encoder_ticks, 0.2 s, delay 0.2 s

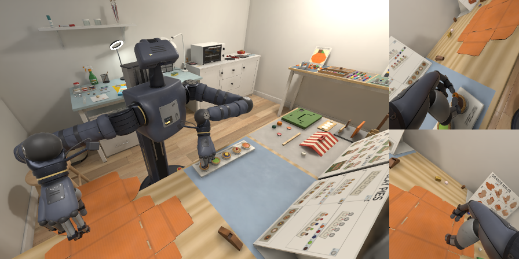R joints 105 118 -75 127 83 -85 29, 310 -519 171, 0 0 -100, 93 -37 0, 39, tips 15 20 125, 23 74 126, 6 74 126, -10 40 66, -21 39 60. L joints 81 20 -83 127 52 -81 62, 379 -66 53, 0 0 -100, -71 70 0, 3, tips 18 -33 107, 18 -58 109, 6 -44 66, -10 -41 59, -22 -41 53. Torso joints 554. Base. Camera 695 -490 621, -53 63 -57, 78 63 -3
3246,3392,1193,3490,2993,1082,2374,39,15,20,125,23,74,126,6,74,126,-10,40,66,-21,39,60,2967,2271,1102,3495,2645,1131,2757,3,18,-33,107,18,-58,109,6,-44,66,-10,-41,59,-22,-41,53,554,0,0,2048

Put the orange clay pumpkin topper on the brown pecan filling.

3246,3392,1193,3491,2992,1082,2374,39,15,19,125,23,74,126,6,74,126,-10,40,66,-21,39,59,2941,2309,1084,3507,2618,1154,2740,0,17,-35,105,19,-54,107,6,-44,65,-10,-41,59,-21,-41,53,554,0,0,2048
